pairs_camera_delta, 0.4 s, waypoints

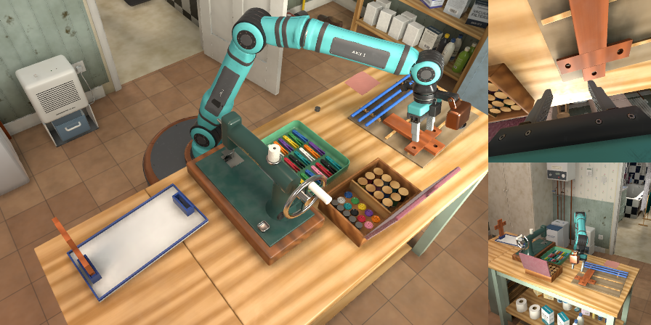R 577 -98 1240, 21 79 58, 78 -49 39, 67. Camera 996, 0 -64 -77

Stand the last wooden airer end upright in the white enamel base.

position x=+71 y=+10 z=+40 rotation rx=+0.0 ry=-2.0 rz=-0.9
